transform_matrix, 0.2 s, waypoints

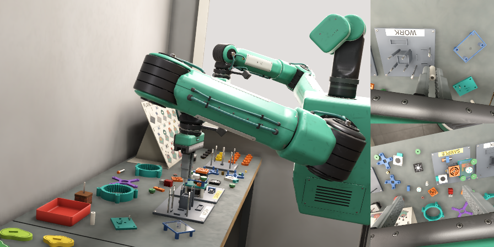R 441 -374 291, 0 0 -100, 0 100 0, 110. L 452 -3 138, 0 1 -100, 16 99 1, 11. Base. Camera 156 1282 493, 23 -96 -15, -96 -25 10
right matrix: -1.000 0.000 -0.002 0.441 0.000 1.000 0.002 -0.374 0.002 0.002 -1.000 0.291; gripper: 0.110
left matrix: -0.987 0.164 0.000 0.452 0.164 0.987 0.006 -0.003 0.001 0.006 -1.000 0.138; gripper: 0.011
base: 0.000 0.000 0.000

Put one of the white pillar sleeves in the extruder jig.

right matrix: -1.000 0.000 -0.001 0.442 0.000 1.000 0.001 -0.373 0.001 0.001 -1.000 0.291
left matrix: -0.986 0.168 -0.001 0.437 0.168 0.986 0.006 -0.010 0.002 0.006 -1.000 0.123; gripper: 0.009
